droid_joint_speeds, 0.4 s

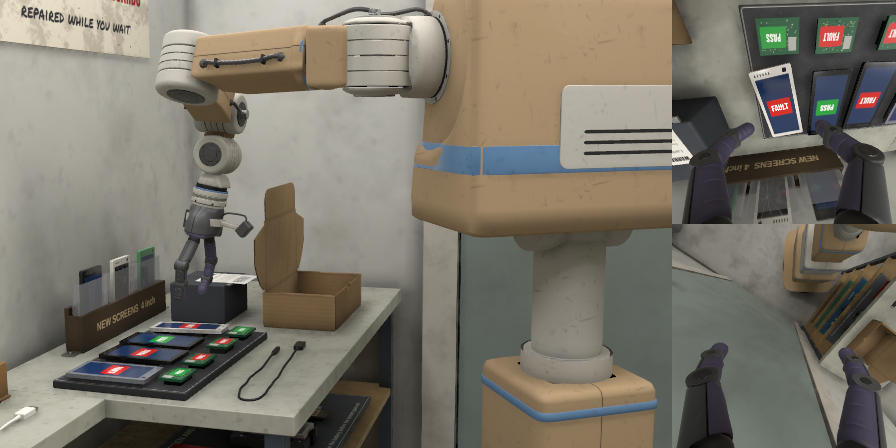R joints 160 16 -130 91 -84 64 54, 334 -236 476, 0 0 -100, 0 100 0, 126, tips 0 -74 146, 0 74 147. L joints 91 52 -111 82 -75 -8 88, 404 483 90, 2 21 -98, -84 53 10, 71, tips 0 44 146, 0 -43 146. Torso joints 609. Base. Camera -994 628 398, 95 -27 -14, -28 -96 0

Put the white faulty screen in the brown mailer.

[-0.02, 0.03, 0.03, 0.04, 0.02, -0.03, 0.05, 0.00, 0.000, 0.000, 0.000, 0.000, 0.000, 0.000, -0.04, -0.17, -0.20, -0.27, 0.13, 0.14, 0.33, 0.44, 0.000, 0.000, 0.000, 0.000, 0.000, 0.000, 0.008, 0.000, 0.000, 0.000]
